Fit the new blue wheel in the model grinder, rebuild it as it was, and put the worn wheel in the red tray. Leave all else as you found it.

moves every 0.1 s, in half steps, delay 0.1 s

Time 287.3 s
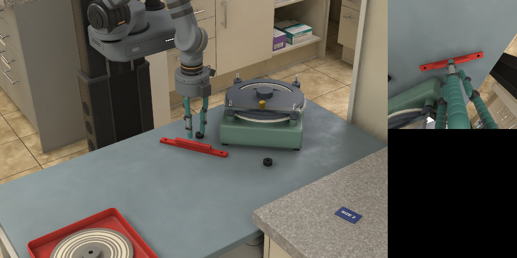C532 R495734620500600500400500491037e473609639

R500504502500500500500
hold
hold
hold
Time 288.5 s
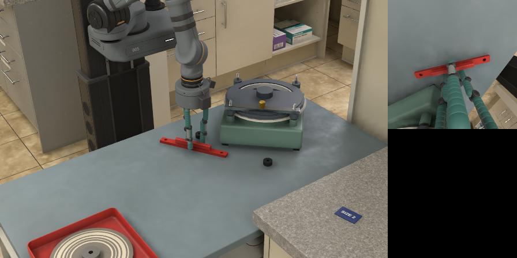C532 R496742620500600500400500491037e477615636

R500500500500500500478
R500500500
hold
hold
hold
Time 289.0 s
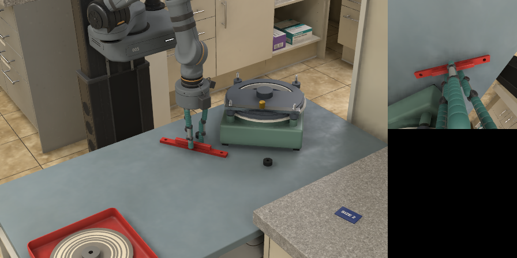C532 R496742620500600500400500491021e477615636

hold
hold
R500500500500500500494
hold
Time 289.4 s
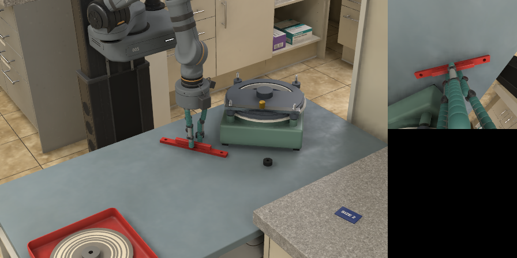C532 R495742620500600500400500491020e477615636

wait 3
R500478502
R502452502
R502424502
R503406504
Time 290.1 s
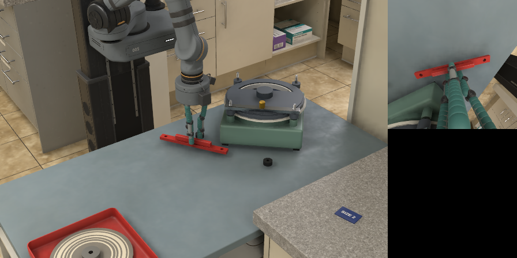C532 R496736620500600500400500491020e473609639

R505398505
R508398507
R512398510
R520402516
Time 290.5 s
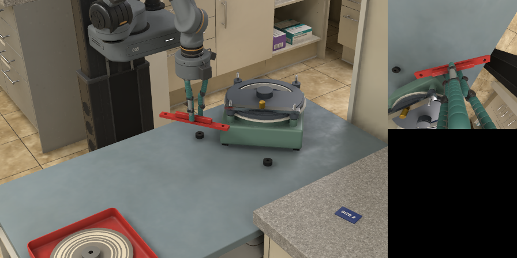C532 R497714622500600500400500491020e464597649

R539418531500498500500
R557440547500496500500
R572464561500492502500
R579482567500490502500
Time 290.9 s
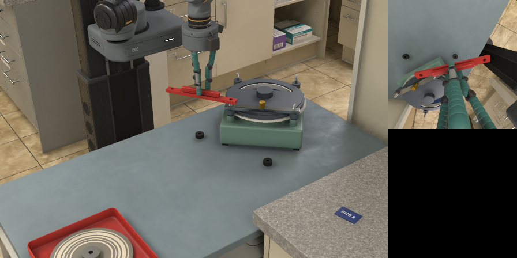C532 R504699628501600500401501489020e463593655

R581490567500488500500
R579490567500486498500
R577488568500486498500
R577488568500486500500
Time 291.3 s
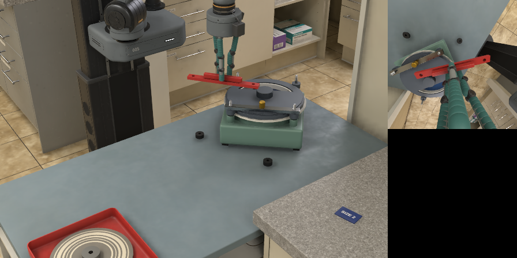C532 R521696642500600500402500481020e474593661

R579490567502486500500
R579490567502486500500
R579490567500488498500
R577490568500490498500e555520529
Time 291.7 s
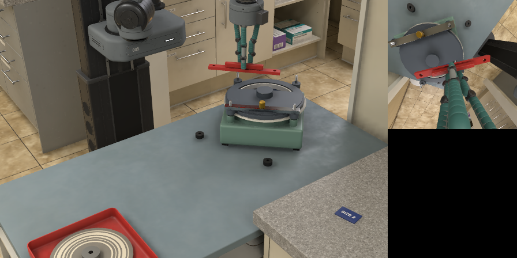C532 R538694657499600500404499471020e486595667

R570498561500492498500
R560508551
R539516533
R520520516
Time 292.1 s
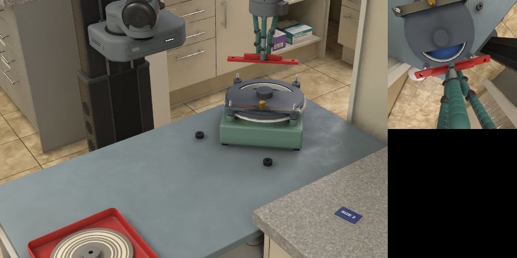C532 R554694671500600500406499465020e500600674

R505514505
hold
hold
hold
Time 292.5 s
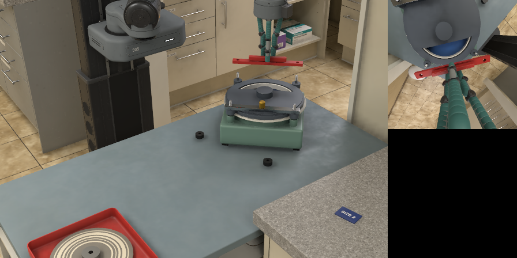C532 R556697672500600500406500465020e501601675

hold
R500514498
R498530498
R498538498
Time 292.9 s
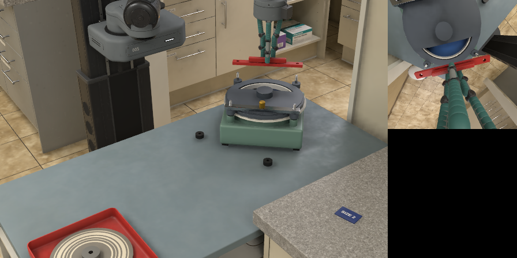C532 R556700672500600500406500465020e502602674

R500534500
R500524500
R500516500
R498518500
